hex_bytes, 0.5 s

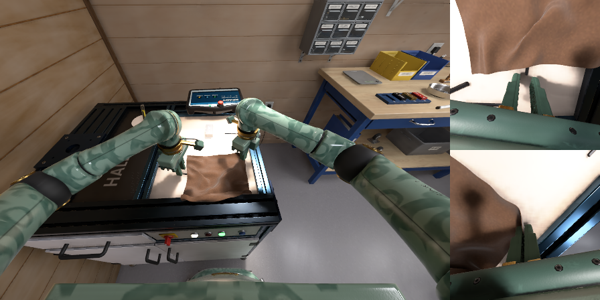R 74 467 376, 0 100 0, 60 0 80, 2. L -162 461 308, -1 100 0, -22 0 -98, 17. Base. Head 0 49. Camera 1388, 0 75 66, 100 0 0

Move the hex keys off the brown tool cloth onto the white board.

800800800800800800F598328148677F9801673DED800800800800800
